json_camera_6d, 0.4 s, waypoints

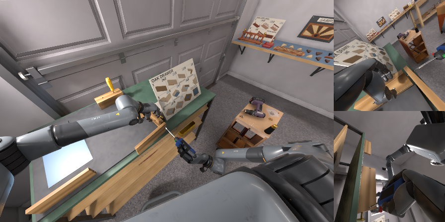R 87 200 615, -64 -62 45, -58 2 -81, 36, tips 15 20 123, 26 70 125, 6 75 125, -14 67 121. L -79 40 675, 8 61 79, -72 58 -37, 32, tips 17 -24 123, 26 -70 125, 6 -74 127, -15 -70 121. Base. Camera 634, 0 -66 -75
{"right": {"position": [0.087, 0.200, 0.615], "rotation": [-0.494, 0.785, 0.375, -0.584, 0.020, -0.811], "gripper": 0.036, "thumb": [0.015, 0.020, 0.123], "index": [0.026, 0.070, 0.125], "middle": [0.006, 0.075, 0.125], "ring": [-0.014, 0.067, 0.121]}, "left": {"position": [-0.079, 0.040, 0.675], "rotation": [0.684, 0.537, -0.493, -0.724, 0.579, -0.374], "gripper": 0.032, "thumb": [0.017, -0.024, 0.123], "index": [0.026, -0.070, 0.125], "middle": [0.006, -0.074, 0.127], "ring": [-0.015, -0.070, 0.121]}, "base": [0.000, 0.000, 0.000]}

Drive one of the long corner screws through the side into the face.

{"right": {"position": [0.085, 0.198, 0.618], "rotation": [-0.492, 0.786, 0.374, -0.583, 0.022, -0.813], "gripper": 0.022, "thumb": [0.023, 0.065, 0.104], "index": [0.024, 0.043, 0.115], "middle": [0.006, 0.058, 0.119], "ring": [-0.014, 0.066, 0.121]}, "left": {"position": [-0.079, 0.044, 0.678], "rotation": [0.685, 0.533, -0.497, -0.724, 0.572, -0.384], "gripper": 0.030, "thumb": [0.017, -0.024, 0.123], "index": [0.026, -0.070, 0.125], "middle": [0.006, -0.070, 0.124], "ring": [-0.014, -0.069, 0.121]}, "base": [0.000, 0.000, 0.000]}
